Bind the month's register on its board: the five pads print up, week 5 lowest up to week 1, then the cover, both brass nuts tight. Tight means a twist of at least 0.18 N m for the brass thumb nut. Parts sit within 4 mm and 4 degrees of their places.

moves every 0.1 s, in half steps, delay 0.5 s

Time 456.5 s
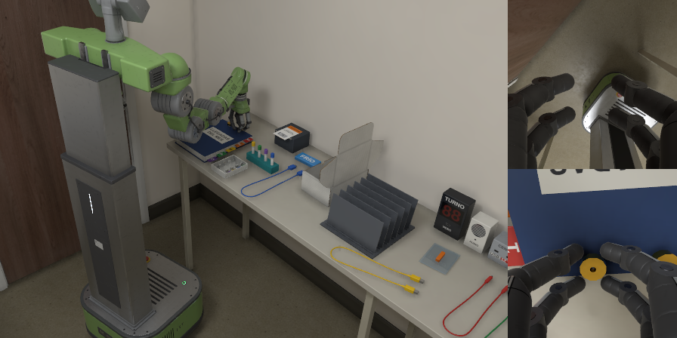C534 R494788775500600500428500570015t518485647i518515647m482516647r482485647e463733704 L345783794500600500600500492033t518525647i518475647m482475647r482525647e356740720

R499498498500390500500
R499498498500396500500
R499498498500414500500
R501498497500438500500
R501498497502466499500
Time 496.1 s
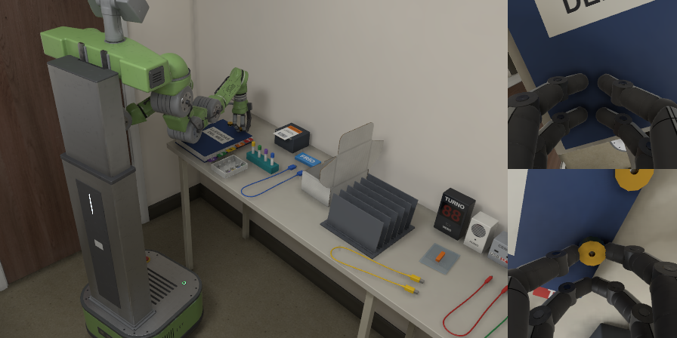C534 R499788773510599496540499592018t517483646i518517646m482504645r482494645e462730705 L441788757513599505538500407008t518512647i518488647m482488646r482512646e370746715

R502500499500500500500t502521490i499471485m500473482r500527483
R502500499500498500500t501507497i500489496m500490495r500510495
R503500501500498500500t500499500i500500501m500501500r500499500
R501498502500498500500t500499500i500501500m500501500r500499500
R500496500t500499500i500501500m500501500r500499500
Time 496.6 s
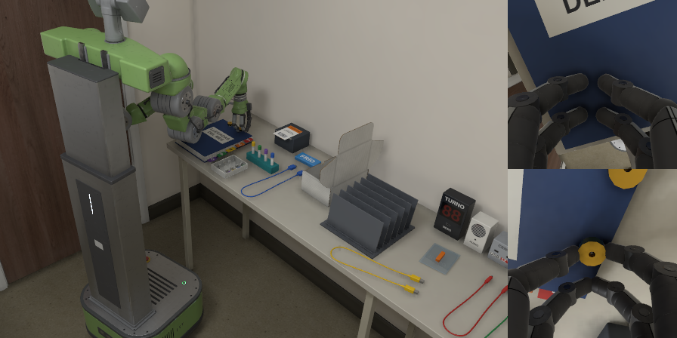C534 R498788773509599496547499589018t517483646i518517646m482504645r482494645e462729705 L441788757512599505538500407008t518512647i518488647m482488646r482512646e370746715

R500490500t500499499i500502499m500501499r500499499
R500482500498504501500t500495500i500505500m500507500r500493500 Lm500481506
R498474501498502501500t501491500i500508499m500515500r500486500
R494474505500488500500t501494501i500506500m500516501r500486501
R489478510500466500500t501498501i500501501
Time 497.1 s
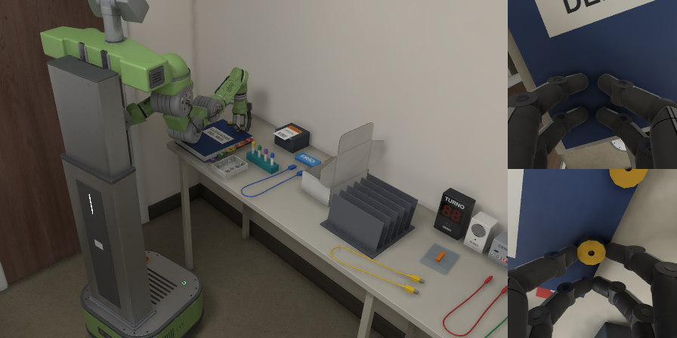C534 R499788773510599496544499590023t517481646i518520647m482506646r482492646e462729705 L441788757512599505538500407008t518512647i518488647m482488647r482512647e370746715

R483488517500440500500t501502501i500498501
R478496524500418500500t501503500m500503500
R475500527500406500500 Lm500481505
R475500527500402500500
R475500527500402500500
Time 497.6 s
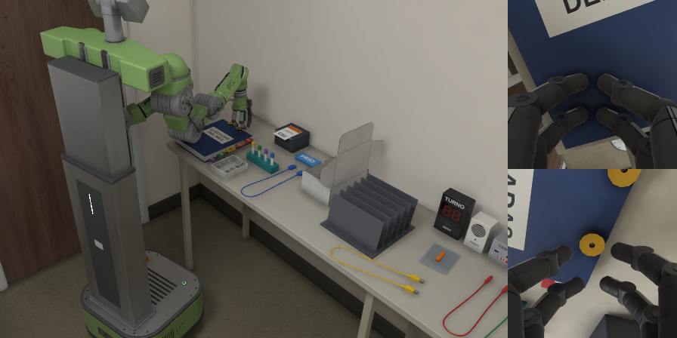C534 R498783773510599496543500590037t517473646i518526646m482517646r482481646e462727705 L441788757512599505538500407008t518512647i518488647m482488647r482512647e370746715

R475500527500402500500
R477500526500402500500 Lm500481505
R478500524500400500500
R480498523500400500500 Lr500520506
R480498523500402500500
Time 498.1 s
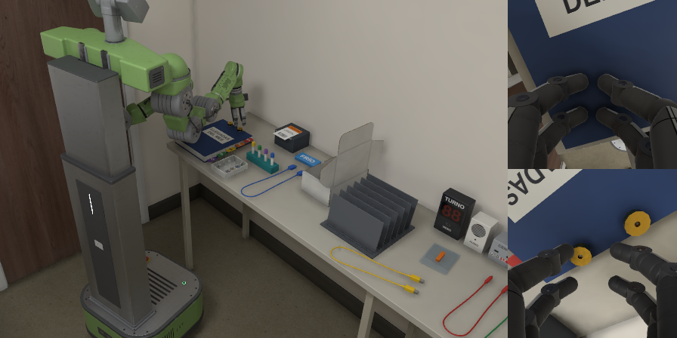C534 R493782779510599503475500597032t519476647i518524647m482524646r482477646e460730706 L441788757512599505538500407008t518512647i518488647m482488647r482512647e370746715

R480500523500402500500
R481500525500402500500
R482500522500410500500
R482500519500422500500
R487500515502442499500
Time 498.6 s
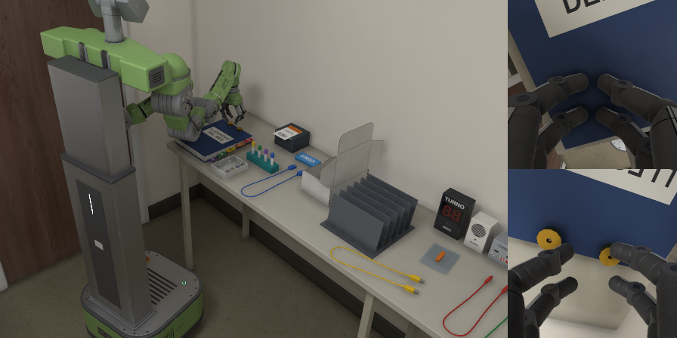C534 R486781786504599510406500534032t519476647i518524647m482524646r482477646e459732709 L441788757512599505538500407008t518512647i518488647m482488646r482512647e370746715

R493500510502464499500
R497500504500482500500
hold
hold
hold
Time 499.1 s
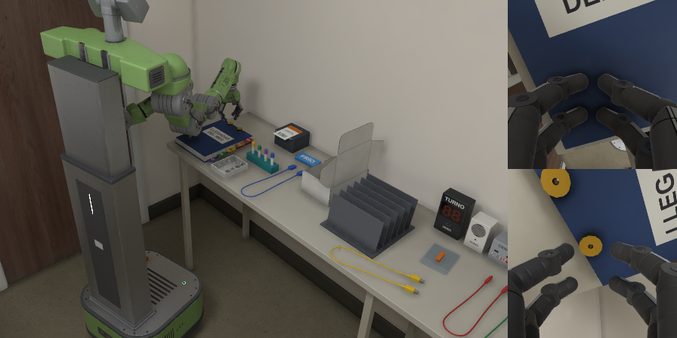C534 R481781791496599509409500459032t519476647i518524647m482524646r482477646e460730713 L441788757512599505538500407008t518512647i518488647m482488646r482512647e370746714

R501506502500506500500i500499500
R503514501500512500500
R503524501500514500500
R504530500500512500500
R502528499500508500500
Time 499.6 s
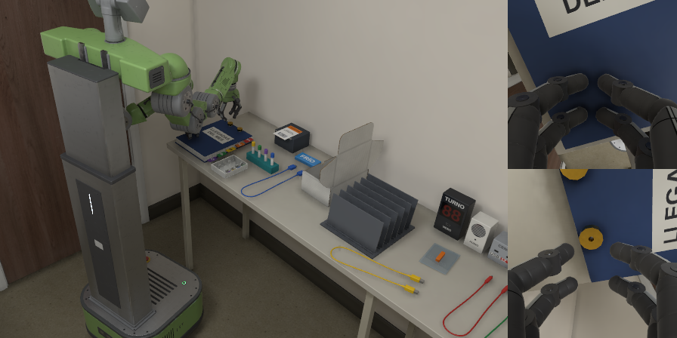C534 R480781792495599509414500448032t519476647i518524647m482524646r482477646e460729714 L441788757512599505538500407008t518512647i518488647m482488646r482512647e370746715

R502522499 Lr500521506
R500512500
hold
Lm500480506
hold
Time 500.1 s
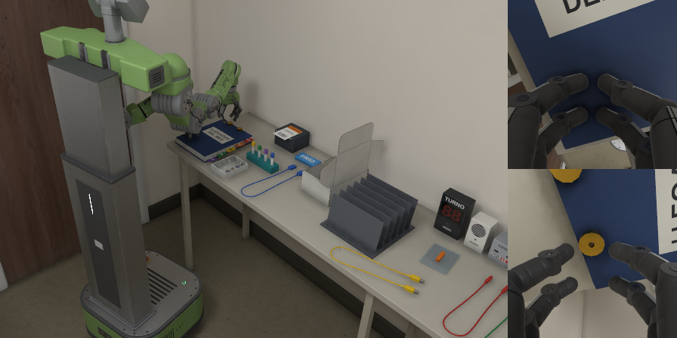C534 R481785792495599509410500455031t519476647i518523647m482524646r482477646e460731714 L441788757513599505538500407008t518512647i518488647m482488646r482512647e370746715

Rt500503500i500497500m500498500r500502500 Lr500521505
Rt500505500i500495500m500495500r500504500
Rt500505500i500495500
Rt500505500i500494500m500495500r500504500
R500502500t500501500i500499500m500495500r500504500
Rm500495500r500504500
Rt500500499m500495500r500504500
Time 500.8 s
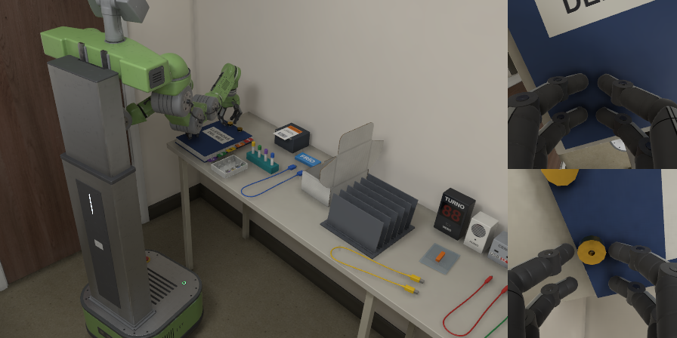C534 R481788792496599510410500457030t519477647i518523647m482524646r482477646e460732713 L441788757512599505538500407008t518512647i518488647m482488647r482512647e370746715

Rm500495500r500504500
Rm500495500r500504500
Rm500495500r500504500
Rm500495500r500504500
Rm500495500r500504500 Lr500520506
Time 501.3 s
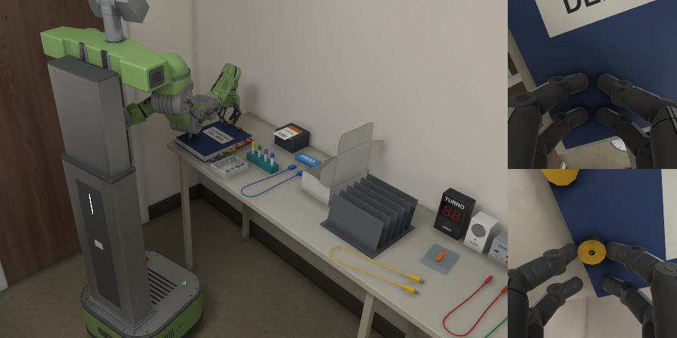C534 R481788792496599510410500457024t519480647i518520647m482517646r482483646e460732714 L441788757512599505538500407008t518512647i518488647m482488646r482512646e370746715

Rm500495500r500504500 Lm500479506
Rm500496500r500504500
Rr500504500
Rr500505500
Rt500510496i500484494m500485492r500514493
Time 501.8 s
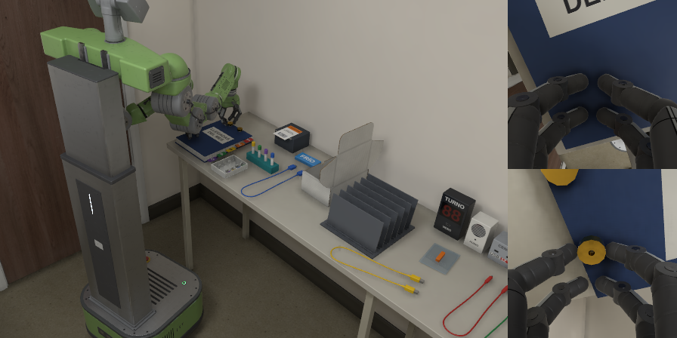C534 R481788792496599509410500457024t519480647i518520647m482510647r482488646e460732714 L441788757512599505538500407008t518512647i518488647m482488646r482512646e370746715

Rt500520491i500470485m500471482r500527483
Rt500528486i500461477m500462472r500535473 Lm500478506
Ri500462478r500534475
hold
Rt500526487i500463479
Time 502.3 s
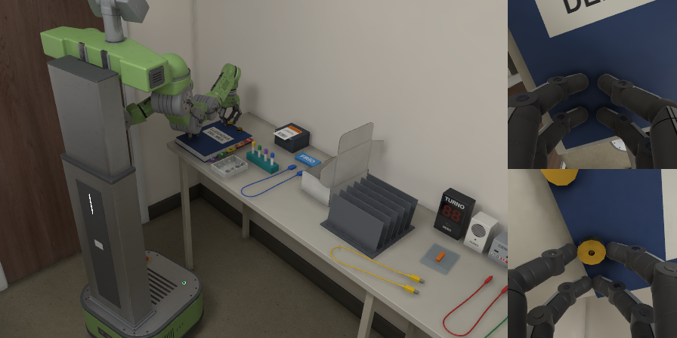C534 R481788792496599510410500457024t519480646i518520647m482506647r482493647e460732714 L441788757512599505538500407008t518512647i518488647m482488646r482512646e370746715

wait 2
R504498498500502500500
R504498498500506500500
R504498498500516500500
R508500498500536500500
R510500498500554500500
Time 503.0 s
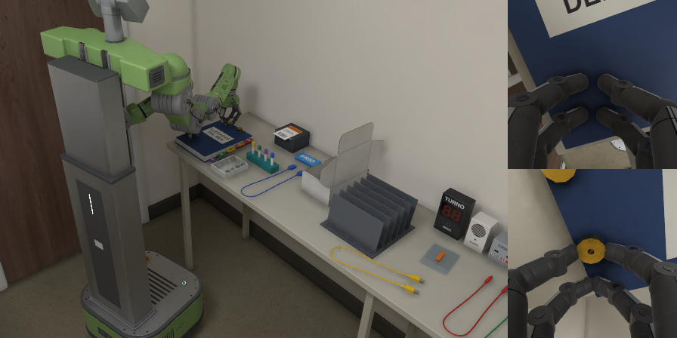C534 R480788793495599510410500457018t518482645i518516646m482504646r482495645e459732714 L441788757513599505538500407008t518512647i518488647m482488646r482512646e370746714

R512498497497564499500 Lm500477506
R512500497497566499500
R511500495500568500500
R510498493500568500500
R509500491498568501500
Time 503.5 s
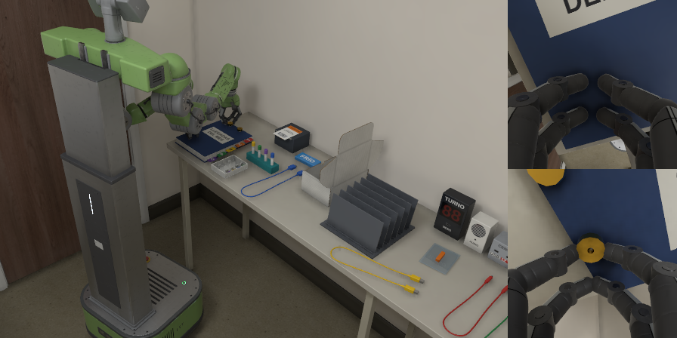C534 R481788793497599511404500473017t518483645i518516645m482504646r482495645e459732713 L441788757513599505538500407008t518512647i518488647m482488646r482512646e370746714

R509500491498568501500
R507498490500562500500
R505498491500554500500
R501500493498534501500
hold
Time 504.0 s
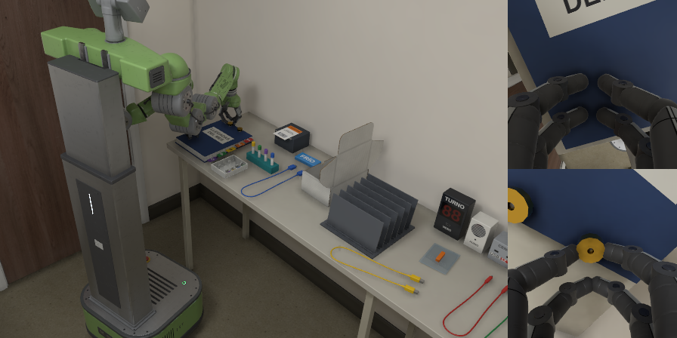C534 R484788793503599511405500530017t518482645i518516646m482504646r482495645e459731713 L441788757512599505538500407008t518512647i518488647m482488646r482512646e370746714

Lm500476505
Lr500520506
R496498495500502500500i499465479
R497498495500512500500i499465479 Lm500477506
R499500494498524501500i499464479
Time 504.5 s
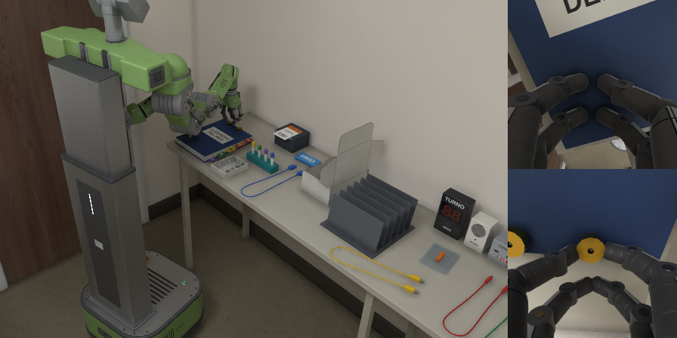C534 R486788792507599508426500567017t518483645i518516646m482504646r482495645e458729713 L441788757512599505538500407008t518512647i518488647m482488646r482512646e370746714

R501500493498542501500i499464479
R500498491498558501500i499464479
R499498489500566500500i498465479
R499498489500566500500i498465479
R498498490500562500500i498465479
R496498491499556503500i498464479 Lm500478506
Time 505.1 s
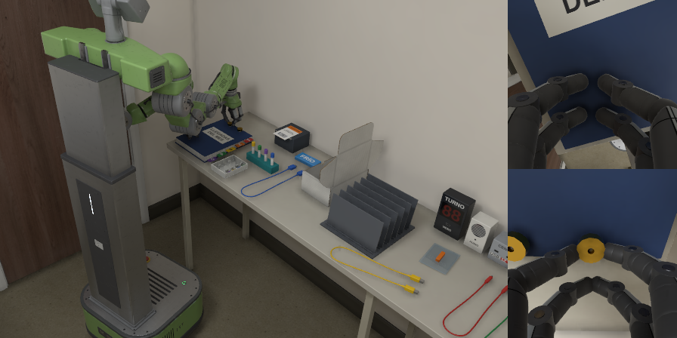C534 R487788792508599508432500573017t518483645i518516646m482504646r482495645e458729713 L441788757512599505538500407008t518512647i518488647m482487646r482512646e370746714

R495498494499534503500i498464479 Lr500521507
R495498498500514500500i498464479
Ri498464479
Ri498464479 Lr500522506
R494500501499502503500i498464479 Lm500479506r500523506
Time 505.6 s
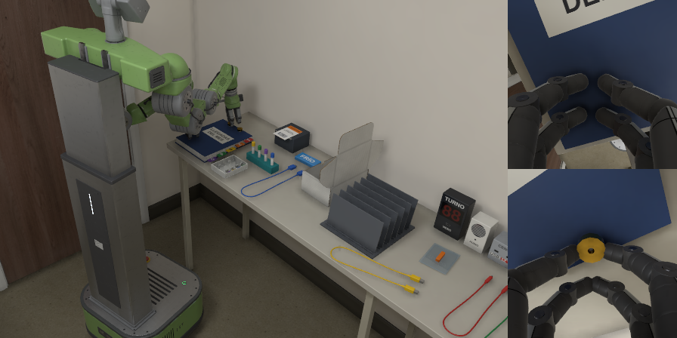C534 R488788789511599502483500599017t518483645i518516646m482504646r482495645e458725714 L441788757512599505538500407008t518512647i518488647m482487646r482512646e370746714

R493498499499510503500i498464479
R492498497501522502500i498464479
R493498494500542500500i498464479 Lm500479506r500523506
R492498493500558500500i497464479 Lm500479506r500523506
R490498493501566502500i497464479
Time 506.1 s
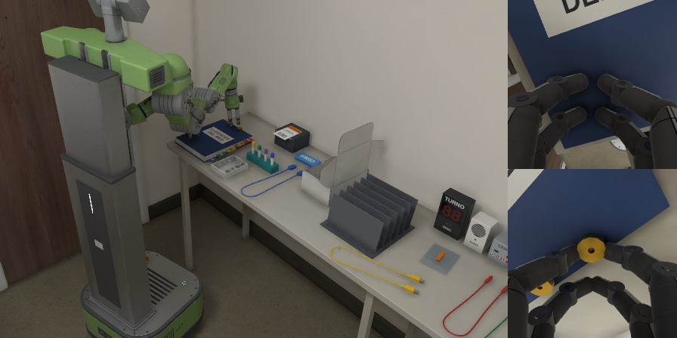C534 R488788788511599501494500600017t518483645i518516646m482504646r482495645e458724714 L441788757512599505538500407008t518512647i518488647m482487647r482511647e370746714

R489498494501568502500i497464479 Lm500480506
R489498494501564502500i497465479 Lr500524506
R488498497501554502500i497465479 Lr500524505
R489498501501534502500i497465479
Ri497464479
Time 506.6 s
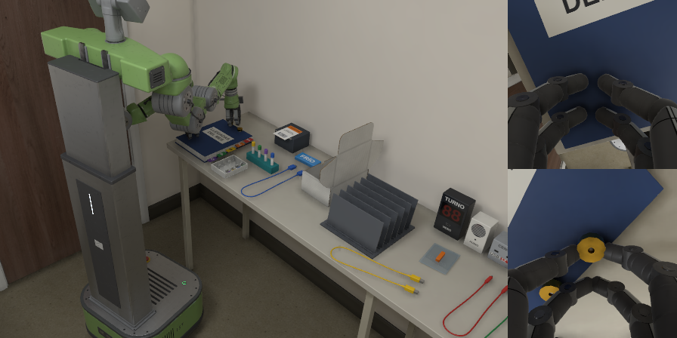C534 R488788787511599497526500596017t518483645i518516646m482504646r482495645e458721715 L441788757512599505538500407008t518512647i518488647m482487647r482511647e370746714

R494498505i497464479
Ri497464479
R494498505500502500500i497465479 Lm500479505
R492498506500512500500i497465479
R491498504501524502500i496465479
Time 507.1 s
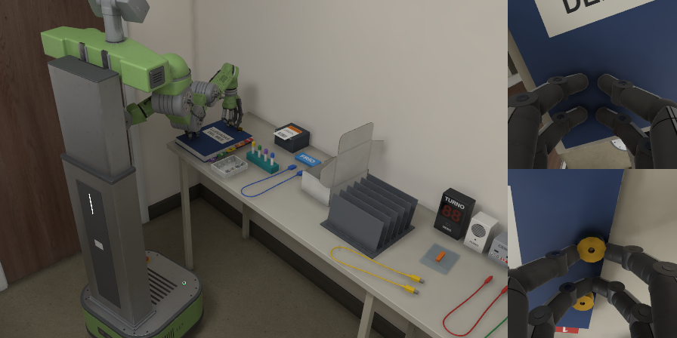C534 R487788784508599493564500577017t518483645i518516645m482504646r482495645e459718716 L441788757512599506538501407008t518512647i518488647m482488647r482512647e370746714

R488498503503542501500i496465480
R487498501503560501500t502525487i496465480
R486498502503568501500i496465480
R486498504501568502500i496465480
R487498506500564500500i496465480
R488498508502556499500i496465480
